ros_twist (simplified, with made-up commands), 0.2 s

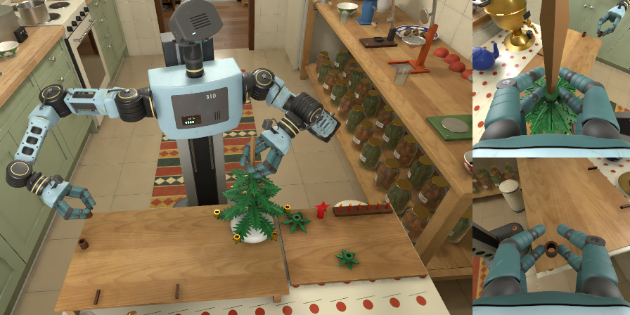R 324 -427 140, 36 73 -57, 90 -44 0, 15, tips 19 -16 131, 19 16 131, -19 17 131, -19 -17 131. L 479 72 329, 26 -78 -56, -95 -32 0, 18, tips 19 17 131, 19 -17 131, -19 -18 131, -19 18 131. Base. Camera 1089 -117 948, -72 18 -67, 26 97 -2

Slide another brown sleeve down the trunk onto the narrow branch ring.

right_twist: {linear: {x: 0.002, y: 0.013, z: 0.008}, angular: {x: 0.00, y: 0.00, z: 0.00}}
right_gripper: {position: 0.016}
right_thumb: {thumb_x: 0.000, thumb_y: 0.000, thumb_z: 0.000}
right_index: {index_x: 0.000, index_y: 0.000, index_z: 0.000}
right_middle: {middle_x: 0.000, middle_y: 0.000, middle_z: 0.000}
right_ring: {ring_x: 0.000, ring_y: 0.005, ring_z: -0.002}
left_twist: {linear: {x: 0.000, y: 0.000, z: 0.000}, angular: {x: 0.00, y: 0.00, z: 0.00}}
left_gripper: {position: 0.026}
left_thumb: {thumb_x: 0.000, thumb_y: 0.040, thumb_z: 0.003}
left_index: {index_x: 0.000, index_y: -0.040, index_z: -0.001}
left_middle: {middle_x: 0.000, middle_y: -0.042, middle_z: 0.008}
left_ring: {ring_x: 0.000, ring_y: 0.042, ring_z: 0.008}
cmd_vel: {linear: {x: 0.000, y: 0.000}, angular: {z: 0.00}}
